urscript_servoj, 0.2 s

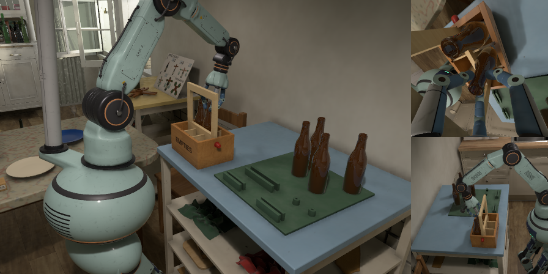R joints 15 23 95 6 72 66, 424 -95 202, -25 13 -96, 10 -98 -16, 24, tips 0 -20 145, 18 10 146, -17 10 146. Torso joints 292. Base. Camera -635 -735 596, 78 49 -39, 53 -85 1
servoj([0.2572, 0.4008, 1.6571, 0.0967, 1.2562, 1.1501])
rq_move(212)
set_thumb([0.000, -0.020, 0.145])
set_index([0.018, 0.010, 0.146])
set_middle([-0.017, 0.010, 0.146])
set_torso([0.292])
set_base([0.000, 0.000, 0.0000])

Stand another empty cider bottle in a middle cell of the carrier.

servoj([0.2570, 0.4036, 1.6632, 0.0970, 1.2452, 1.1493])
rq_move(239)
set_thumb([0.000, -0.010, 0.141])
set_index([0.005, 0.003, 0.139])
set_middle([-0.005, 0.004, 0.140])
